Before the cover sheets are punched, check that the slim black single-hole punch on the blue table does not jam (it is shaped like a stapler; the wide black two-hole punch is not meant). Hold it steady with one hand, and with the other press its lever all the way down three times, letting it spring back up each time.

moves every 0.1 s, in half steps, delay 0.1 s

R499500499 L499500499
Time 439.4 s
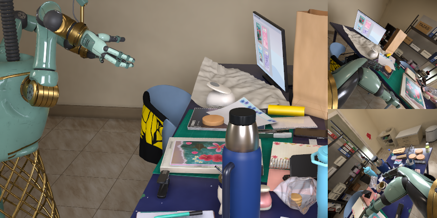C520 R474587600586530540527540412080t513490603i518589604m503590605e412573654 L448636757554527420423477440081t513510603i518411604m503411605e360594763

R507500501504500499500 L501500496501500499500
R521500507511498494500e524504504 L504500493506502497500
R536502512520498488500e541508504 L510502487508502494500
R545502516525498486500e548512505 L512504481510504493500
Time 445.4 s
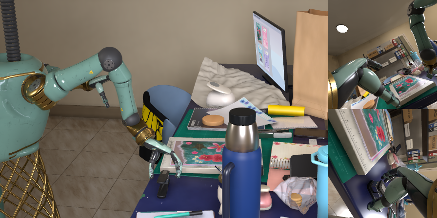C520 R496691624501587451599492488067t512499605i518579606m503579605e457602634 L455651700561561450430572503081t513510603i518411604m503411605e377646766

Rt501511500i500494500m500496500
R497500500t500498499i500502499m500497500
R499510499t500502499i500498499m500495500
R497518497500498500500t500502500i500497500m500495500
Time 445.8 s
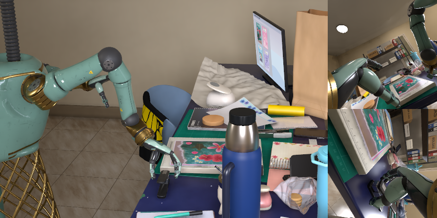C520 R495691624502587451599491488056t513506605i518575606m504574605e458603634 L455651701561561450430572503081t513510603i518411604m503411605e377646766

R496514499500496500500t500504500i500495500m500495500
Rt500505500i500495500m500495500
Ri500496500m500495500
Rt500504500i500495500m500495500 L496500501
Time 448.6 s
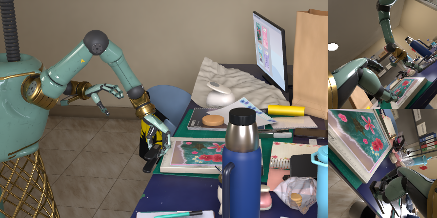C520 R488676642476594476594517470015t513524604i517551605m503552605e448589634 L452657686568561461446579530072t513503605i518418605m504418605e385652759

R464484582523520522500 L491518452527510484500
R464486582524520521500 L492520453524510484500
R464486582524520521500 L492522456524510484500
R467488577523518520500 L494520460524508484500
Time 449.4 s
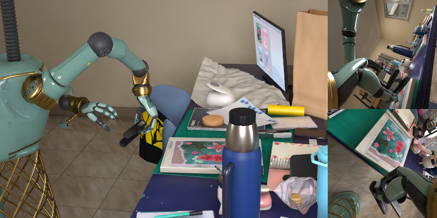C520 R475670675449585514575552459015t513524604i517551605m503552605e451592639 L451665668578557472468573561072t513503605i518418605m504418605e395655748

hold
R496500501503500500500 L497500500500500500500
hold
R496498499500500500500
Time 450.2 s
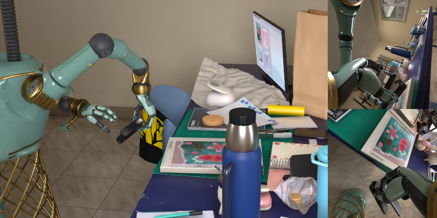C520 R474670678448583518573555459015t513524604i517551605m503552605e452592639 L452666667578556473470572562072t513503605i518418605m504418605e395655747

L531522488493500502500t500497500m500501500
L534524488492500500500t500488501i500507501m500504500
L530522490492498500500t500495500i500504500m500505500
R497498500 L521516493i500503500m500505500
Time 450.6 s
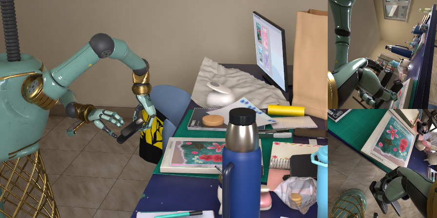C520 R474670678448583518573555459015t513524604i517551605m503552605e452592639 L459671665578555469469575558061t513496605i518423606m504421605e395660742

L510510496497500500500t500502499i500499499m500501500
Lt500490500i500505500m500504500
Lt499500500i500501500m500501500
L497498500
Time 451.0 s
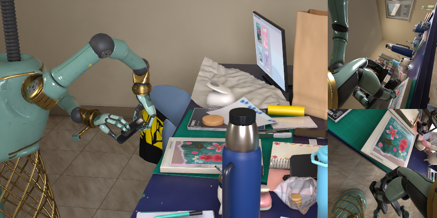C520 R474670678448583518573555459015t513524604i517551605m503552605e452592639 L462673664578555469469576556053t513492605i518426606m504426605e395662740

Lt500502500i500501500m500502500
Lt500495500i500503500m500502500
Lt500499500i500501500
Lt500494500i500504500m500503500
Lt500499500i500502500
Lt500495500i500503500
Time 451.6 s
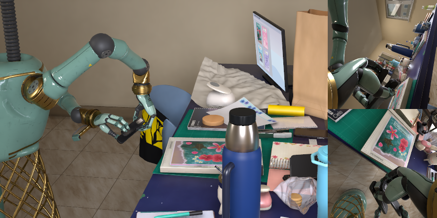C520 R474670678448583518573555459015t513524604i517551605m503552605e452592639 L462673664578555469469576557049t513491605i518429606m504429605e395662740

Rt500524491 L496500501t501483497i500511499m500505499
L496502501t502472493i500519497m500509498
L494504503t502472492i499519496m500509498
L496504504t501477492i499518495m500510498
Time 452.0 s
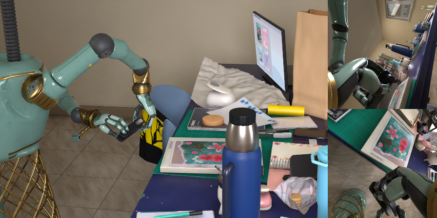C520 R474670678447583518573555459015t512524604i517551605m503552605e452592639 L462673664578555469469576556024t514475602i518441604m504436604e395662740

L496502504t500490498i500510498m500508500
L496502504t500495499i500507499m500504500
L494504506t500497500m500502501
L494504506t500499500i500502500m500500501
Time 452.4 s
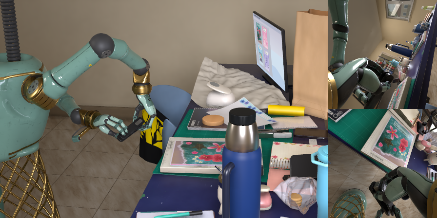C520 R474670678447583518573555459015t513524604i517551605m503552605e452593639 L461674665578555469469576557020t513475603i517443604m504442604e394663741

L496502504t500498500i500503500
L496502504t501488496i500508498m500504498
Lt502480493i499514496m500507497
L496502501
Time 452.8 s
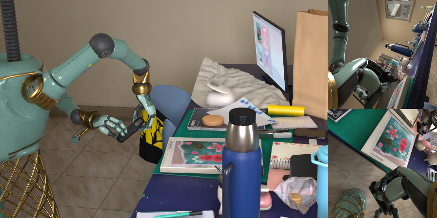C520 R474670678448583518573555459015t513524604i517551605m503552605e452592639 L461675666578555469469576557019t513474603i518444604m504442604e393663741

Lt502478492i499516495m500510497
Lt503475490i500518494m500511497
Li500517494
Lt502481493i500513496m500509497
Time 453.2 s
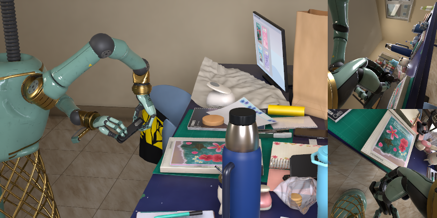C520 R474670678448583518573555459015t512524604i517551605m503552605e452592639 L461675666578555469469576557018t512474604i518444605m503442605e393663741

Lt501488496i499508498m500506498
L497496500t501495499i500503499m500503499
L499494499t500500499i500500499m500499500
L500494497t500501500i500499500m500498500
L500494497m500499500
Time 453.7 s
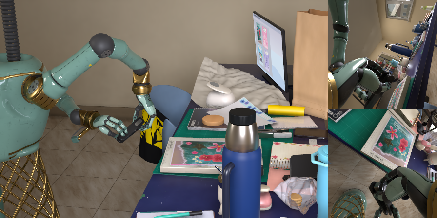C520 R474670678448583518573555459015t512524604i517551605m503552605e452592639 L461675665577555469469576557023t513477604i518442605m503441605e393663741

L500494497t499500500i500499500m500499500
L499494496t499501500i500499500m500498500
L499494496t499511500i500490500m500489500
L500492497t499506500i500495500m500495500
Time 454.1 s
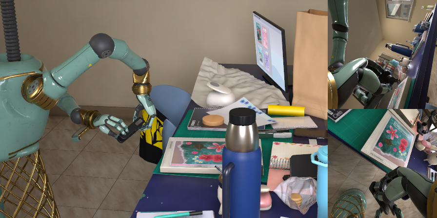C520 R474670678448583518573555459015t512524604i517550605m503552605e452592639 L461674664577555469469576556035t513483605i518436605m503436605e395662740

L499494499t500512499i500489499m500490499
L497496497t500507500i499494500m500498500
L497496497t500513499i499488499m500494500
Lt500506500i500493500
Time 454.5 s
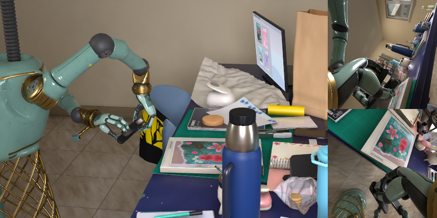C520 R474670678448583518573555459015t511524604i517550605m503553605e452592639 L462673664577555469469576557057t512495604i517424605m503428605e395661740

Lt500501500i501500500
Li500505500
hold
Li500502500
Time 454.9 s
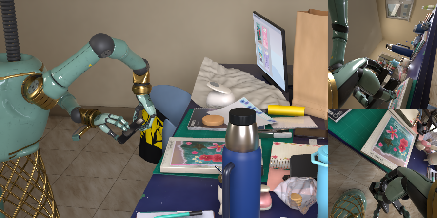C520 R474670678448583518573555459015t511524604i517550605m503553605e452592639 L462673664578555469469576557059t512497604i518425605m503425605e395661740

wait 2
Lt500497500i500503500m500501500
Lt501489500i500507500m500503500
Lt500495500i500505500m500505500
L496500501t500491500i500507500m500503500
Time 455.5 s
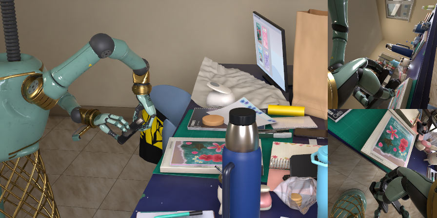C520 R474670678448583518573555459015t511524604i517550605m503553605e452592639 L462673664578555469469576557049t513490604i518429605m503428605e395661740

Rt503525491i500488495m501488494 L494502503t501482498i499513499m500506499
L496502504t502470493i499520497m500509498
L496504504i499517497
L496504504t501479493i500517496m500512498
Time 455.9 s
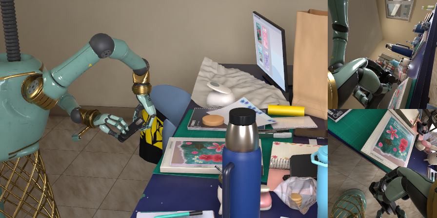C520 R474670678447583518573555459015t512524604i517550605m503552605e452592639 L461673664578555469469576556021t514473602i517442604m503437603e395662740

L494502503t500491498i500511498m500508500
L496502504t500499500i500506499m500502501
L496504504t499502500i500501500m500498501
L496504504m500497501
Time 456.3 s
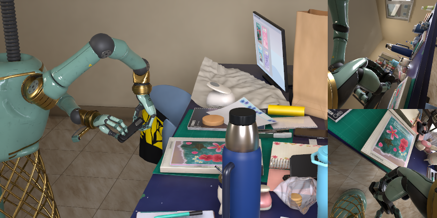C520 R474670678448583518573555459015t512524604i518550605m503552605e452593639 L461674665578555469469576557021t513476603i518443604m503441604e394663741

L496504504t500497499i500503499m501500500
L496502504t501491498i500507498m500503499e493508499
hold
L496500501t501491498i499508499m500504500
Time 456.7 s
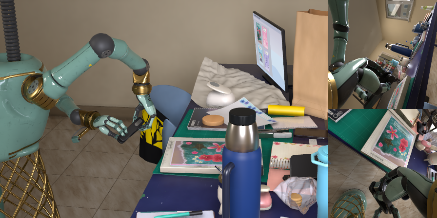C520 R474670678448583518573555459015t512524604i518550605m503552605e452592639 L461675666577555469469576556020t513475603i518443604m504441604e393664741

Lt501489497i499510498m500505499
Lt501485496i499512497m500506499
Lt502483494i499513496
Lt502486496i500510497m500504499
Lt501490497i500508498m500503499
Lt501494498i500505499m500502499
L499498499t500499500i499501500m500501500
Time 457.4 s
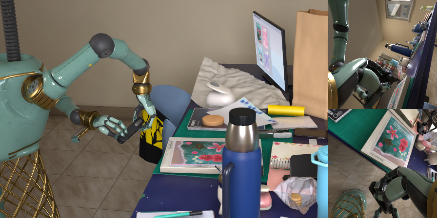C520 R474670678448583518573555459015t512524604i518550605m503552605e452592639 L461675666578555469469576557020t513475603i518444605m503442605e392664741

L500496497t500501500i499499500m500499500
L500494497t500502500i500498500m500498500
L499494496t500499500i500500499m500499500
L499494496t500500499i500500499m500499500
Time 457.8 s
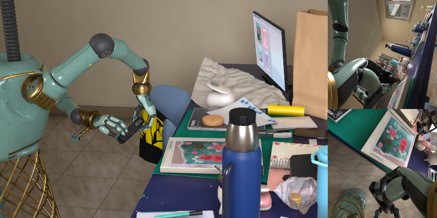C520 R474670678448583518573555459015t512524604i518550605m503552605e452592639 L461674665578555469469576557026t513479604i518441605m503440605e393663741

L500494497t500506500i500495500m500494500
L500494497t500511500i500490500m500489500
L497494497m500491500
L497494497t499511500i500490500m500493500
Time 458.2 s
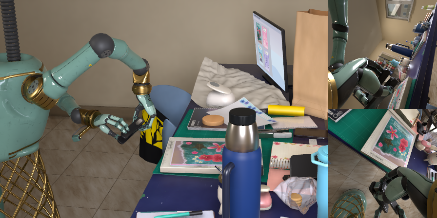C520 R474670678448583518573555459015t512524604i518550605m503552605e452592639 L462673664578555469469576556044t513488604i518432605m503432605e394662740

Rt503526490 Lt500509500i500492500
L499498499t500508500i500492500m500496500
Lt500502500i500498500
L497498500t500499500i500502500
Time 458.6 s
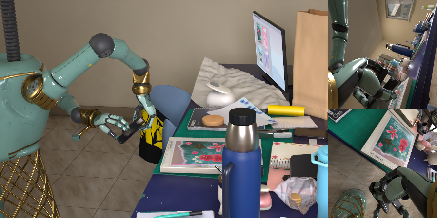C520 R474670678448583518573555459015t512524604i518550605m503552605e452592639 L462673664577555469469576556062t513498604i518422605m503425605e395662740

hold
Li500503500
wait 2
Lt500496500i500502500m500501500
Lt501489500i500507500m500503500
Lt500495500i500505500m500505500
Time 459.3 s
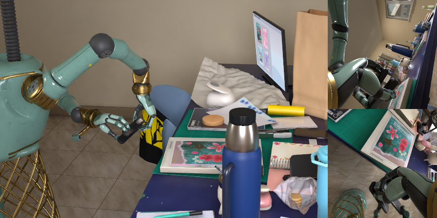C520 R474670678448583518573555459015t512524604i518550605m503552605e452592639 L462673664578555469469576557056t513495604i517426605m503426605e395662740

L496500501t500493500i500506500m500503500
L496502501t501483498i500512499m500505499
L494502503t502471494i500519498m501508499
L496502504t502473493i500518497m501508499
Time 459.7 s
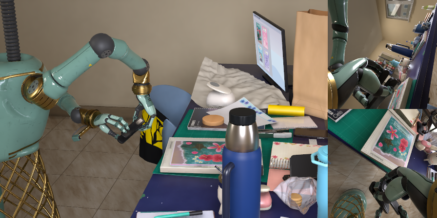C520 R474670678448583518573555459015t512524604i518550605m503552605e452592639 L461673664578555469469576557030t514478603i518438605m503433604e395662740

L496504504t502477492i499518495m500513498
L496504504t500487496i499513497
L496504504t500494499i500509499m500504500
L496504504t500495499i500507499m500501501
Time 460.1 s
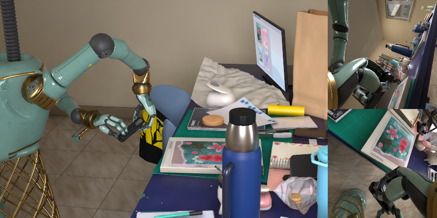C520 R474670678447583518573555459015t513524604i518550605m503552605e452592639 L461674665578555469469576557019t513474603i518443605m503442604e394663740

L496504504t500498499i500504499m500500501
L496502504t501493498i499508498m500501500
L496502504t501487496i499511497m500503499
Lt502483494i499513496m500505498
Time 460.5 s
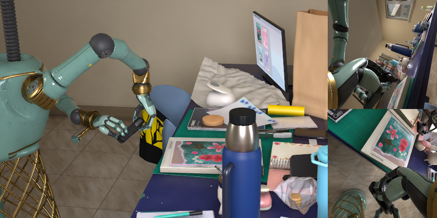C520 R474670678448583518573555459015t513524604i518550605m503552605e452592639 L461675665577555469469576557020t513475603i518443605m504441605e393663741

L497500503
Lt503480493i499517495m500508498
Lt503476490i499520493m500510497
Li500519494
Lt503481494i500514496m500507498
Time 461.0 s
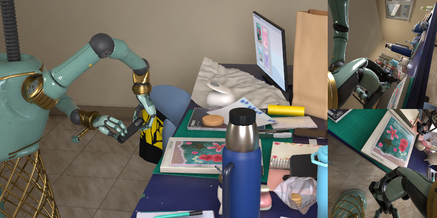C520 R474670678448583518573555459015t513524604i518550605m503552605e452592639 L461675665577555469469576557018t512474603i517444605m503442604e393664741

Lt502488497i500510498m500505499
L497498500t501495499i499504499m500502500
L499496499t500499500i499501500m500501500
L500494497t500500499i499499499m500499499
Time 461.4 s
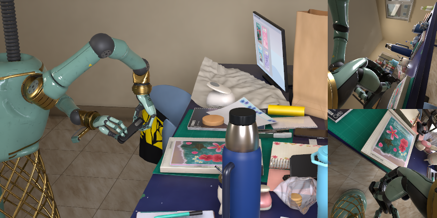C520 R474670678448583518573555459015t513524604i518550605m503552605e452592639 L461675665577555469469576557020t513475604i518444605m503442605e393663741

L500494497t500498499i499501499m500501499
L500494497t499499499i500500499m500500499
L500494497t499501500i500499500m500498500
L500494497t499512500i500489500m500488500
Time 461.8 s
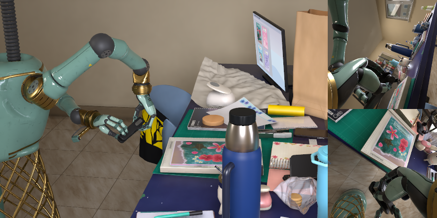C520 R474670678448583518573555459015t513524604i518550605m503552605e452592639 L461674665577555469469576557024t513478604i517441605m503441605e394662740

L500494497t499507500i500495500m500493500
L499494496t500513500i500489500m500488500
L497494497t500508500i501495500m500497501
Lt500514499i501488499m500493500
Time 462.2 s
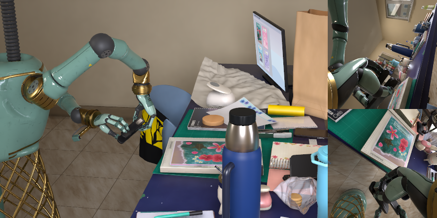C520 R474670678448583518573555459015t513524604i518550605m503552605e452592639 L462673664578555469469576556050t512491604i517429605m503429605e395662740

Lt500507500i501491499m500497500
Lt500502500i500497500
Lt500497500i500504500
Rt503526489i499489496
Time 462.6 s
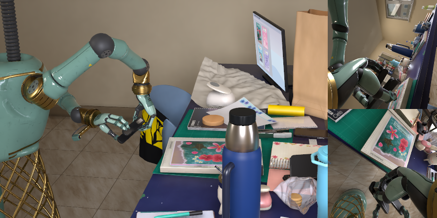C520 R474670678448583518573555459015t513524604i518550605m503552605e452592639 L462673664578555469469576557063t512498604i518421605m503425605e395662740

Li500503500
hold
hold
L476484510
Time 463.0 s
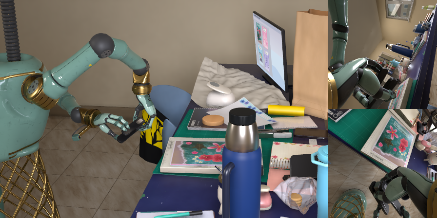C520 R474670678448583518573555459015t513524604i517551605m503552605e452592639 L462673664578555469469576556058t512496604i518425605m503425605e395662740

L455470523
L447464537
R497500497499500499500 L447464546e472478554
R504502479494496494500 L455470551e465480553
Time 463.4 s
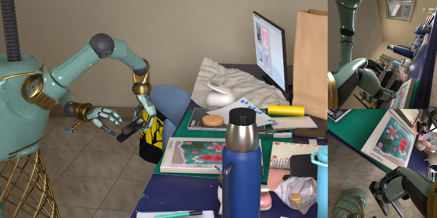C520 R474670678448583518573555459015t513525604i517551605m503552605e452592639 L453666670577555469469576557058t512496604i518425605m503425605e391657750

R515504456489490489500 L467478551e464480549
R523508433486486483500 L481488543e467486537
R527510420483484480500 L491494533
R530510412480482478500t501524490i500487495e490490485 L493496518
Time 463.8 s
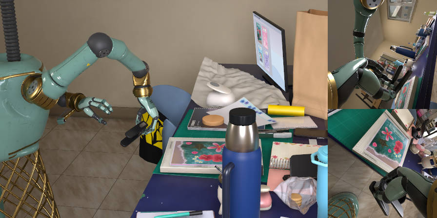C520 R479671666455589507581544461015t513525604i517551605m503552605e450591634 L447662680577555469469576557058t512496604i518425605m503425605e384654759

R533512409478482476500e489490489 L496498507
R533514409478482476500
R531518408477480475500
R531524408477480475500
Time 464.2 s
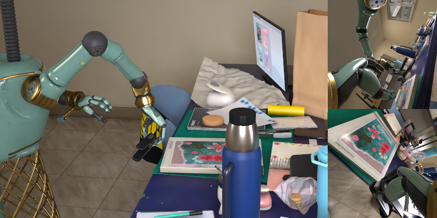C520 R487675646471595488591524467015t513524604i516551605m503552605e448589630 L447662681577555469469576557058t512496604i518425605m503425605e384653759

R530530412477482475500
R525538426480482478500
R516546443483484480500
R509548462486488483500
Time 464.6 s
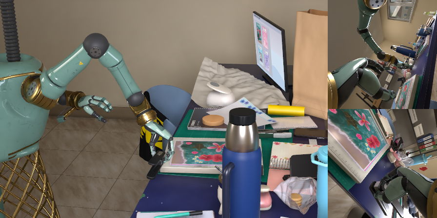C520 R494683628489595471598504478015t513524604i516551605m503552605e451594629 L447662681578555469469576557058t512496604i518425605m503425605e384653759

R505546477489490486500
R501536490490492490500
R497524497493494493500
R496512499
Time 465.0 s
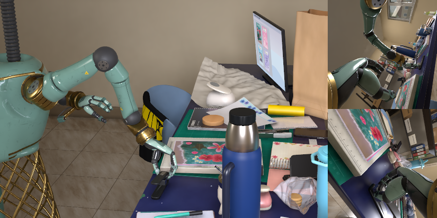C520 R496692623500593463599494485014t513525604i516552605m503551604e456602628 L447662681578555469469576557058t512496604i518425605m503425605e383653759

R497504500501500499500
hold
hold
Rt500518493i500490496m501492496
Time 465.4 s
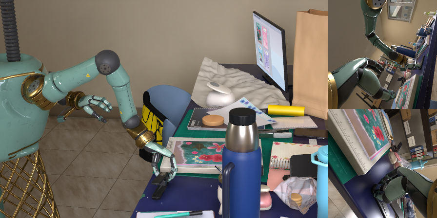C520 R496693623501593463599493486014t513525604i516552605m503551604e456602627 L447662681578555469469576557058t512496604i518425605m503425605e384653759

Rt500506498i500496499m500497499
Rt500499500i500501500m500501500
Rt500498500i500502500m500502500
Rt500498500i500503500m500503500
